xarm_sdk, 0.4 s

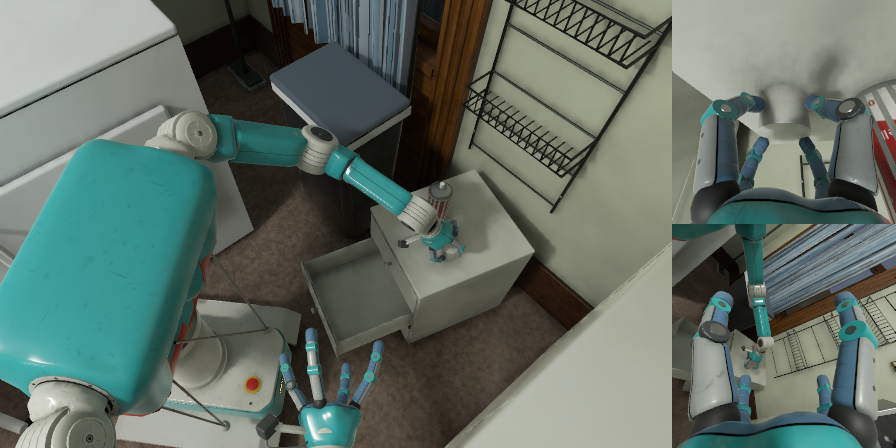R 436 -118 702, -13 99 -7, 95 14 29, 126, tips 0 -73 123, 72 0 123, 0 72 123, -72 0 123. L 672 326 279, 48 14 -87, -79 51 -35, 60, tips 0 38 122, 35 0 122, 0 -35 122, -35 0 122. Camera 500 -302 1369, -11 52 -85, 99 13 -5
right.set_servo_cartesian([436.2, -117.5, 702.4, 103.2, -72.5, 174.8])
right.set_gripper_position(850)
right.move_thumb(0.0, -72.5, 123.2)
right.move_index(72.4, 0.0, 123.3)
right.move_middle(0.0, 72.4, 123.3)
right.move_ring(-72.4, 0.0, 123.3)
left.set_servo_cartesian([671.8, 326.3, 279.4, -158.1, 20.8, -115.0])
left.set_gripper_position(405)
left.move_thumb(0.0, 38.2, 122.4)
left.move_index(35.1, 0.0, 122.0)
left.move_middle(0.0, -35.3, 122.0)
left.move_ring(-35.3, 0.0, 122.0)

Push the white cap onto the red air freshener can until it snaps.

right.set_servo_cartesian([436.0, -117.5, 702.6, 103.1, -72.4, 174.9])
left.set_servo_cartesian([671.9, 326.8, 270.3, -158.1, 20.7, -115.0])
left.set_gripper_position(484)
left.move_thumb(0.0, 42.1, 123.4)
left.move_index(43.2, 0.0, 123.5)
left.move_middle(0.0, -43.6, 123.6)
left.move_ring(-43.3, 0.0, 123.2)
